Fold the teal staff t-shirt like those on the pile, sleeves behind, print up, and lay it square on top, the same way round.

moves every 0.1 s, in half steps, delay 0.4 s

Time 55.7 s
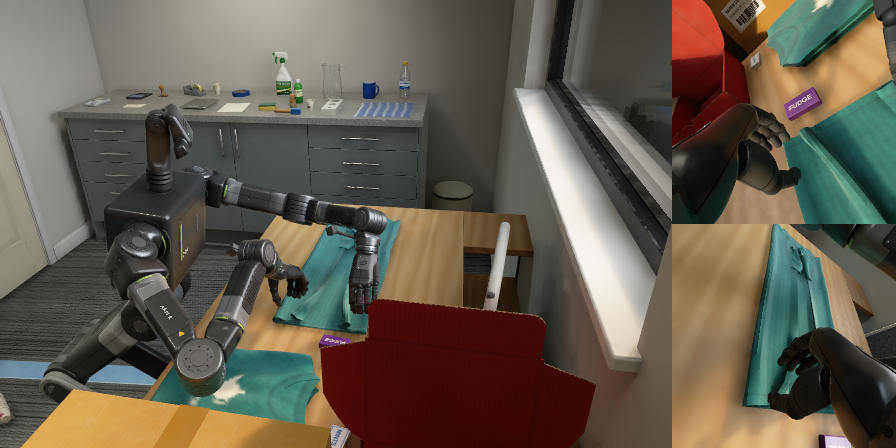C527 R456702550500600500552500585037t515521624i521573626m504573625r488573622l472575609e424681459 L506702539500600500522500597037t515479625i521427625m504427625r488427622l472425609e463667617

hold
R497498503
hold
L497498503
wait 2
L499498503
hold
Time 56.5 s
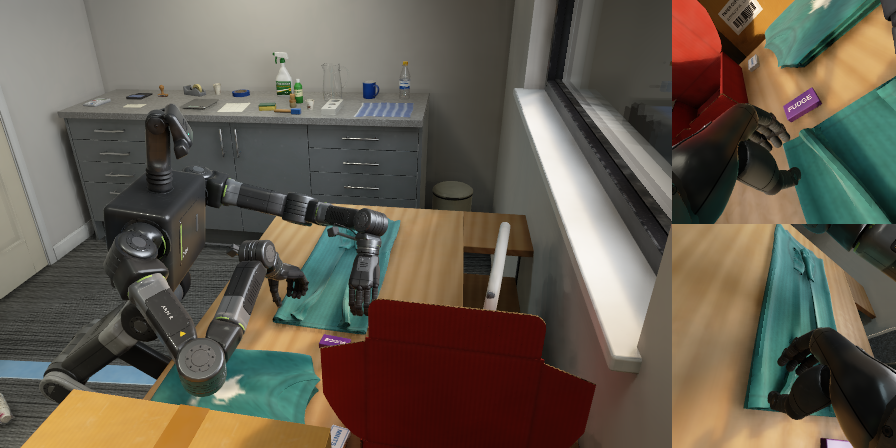C527 R456703550500600500552500585037t515521624i521573626m504573625r488573622l472575609e423681459 L506703539500600500523500597037t515479625i521427625m504427625r488427622l472425609e463667617

R499500503 L499502503
R499506503 L498506501
R498514501 L497514499
R498522501 L497520497
R500524500 L497524497
R500526500 L497526497
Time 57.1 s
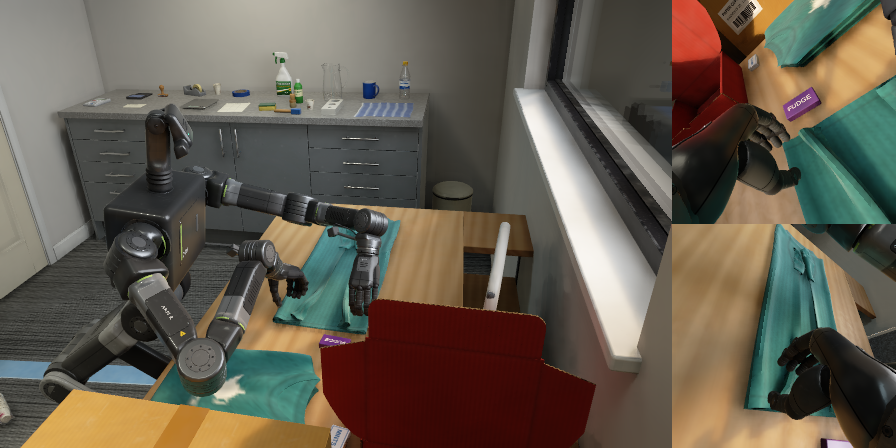C527 R456703550500600500552500585037t515521624i521573626m504573625r488573622l472575609e423681459 L506703539500600500523500597037t515479625i521427625m504427625r488427622l472425609e463668617

R499524498 L497524497
R498520501 L497520499
R498512501 L497512499
hold
